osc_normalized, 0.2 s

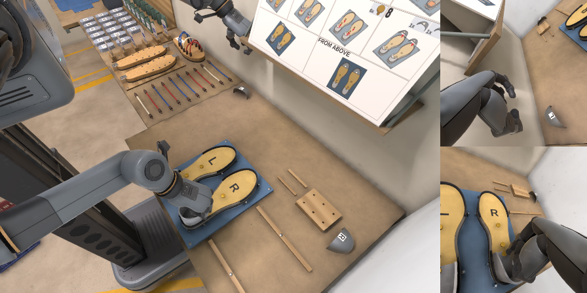R 246 -306 928, -11 10 -99, 75 -65 -15, 0, tips 23 43 81, 23 47 124, 6 44 75, -13 40 67. L 653 78 1057, 21 5 -98, -37 93 -3, 12, tips 17 -26 107, 26 -66 109, 6 -44 75, -13 -40 66. Base. Camera 199 -577 1529, 27 54 -79, 86 -51 -6

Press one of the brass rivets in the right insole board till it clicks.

[-0.001, -0.015, -0.116, 0.000, 0.000, 0.000, 1.00, 0.000, 0.000, 0.000, 0.000, 0.000, 0.000, 0.000, 0.000, 0.000, 0.000, 0.000, 0.000, 0.000, 0.000, 0.000, 0.000, 0.000, 0.000, 0.74, 0.000, 0.000, 0.000, 0.000, 0.000, 0.000, 0.000, 0.000, 0.000, 0.000, 0.000, 0.000, 0.000, 0.000, 0.000]
